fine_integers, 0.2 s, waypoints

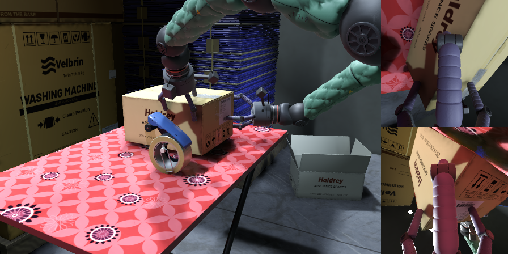R 828 4 93, 59 81 -1, -41 29 -86, 102. L 780 192 145, 41 -37 -83, 90 2 43, 102. Camera -102 693 392, 82 -49 -29, -51 -86 0
82781,432,9290,-13222,8621,-800,10200,78002,19164,14541,18675,17476,578,10200

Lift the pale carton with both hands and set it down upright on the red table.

82191,2195,12872,-13344,8282,-541,10200,78164,17710,17502,18559,17271,344,10200
